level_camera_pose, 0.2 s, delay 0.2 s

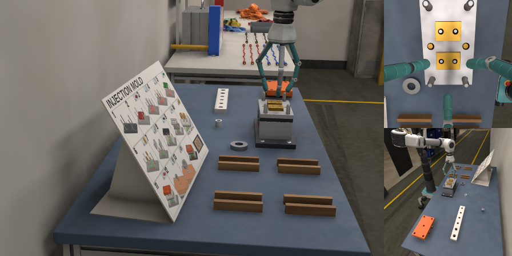R 266 370 1427, -1 100 2, 81 2 -58, 62, tips 0 -37 199, 32 19 200, -33 19 199. Base. Camera 532, 0 33 94, 100 -1 0
R566592607499600502581502442062t500500500i500500500m500500500 B500500500

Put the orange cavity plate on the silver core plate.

R566592606499600502581502442062i501500500 B502479503
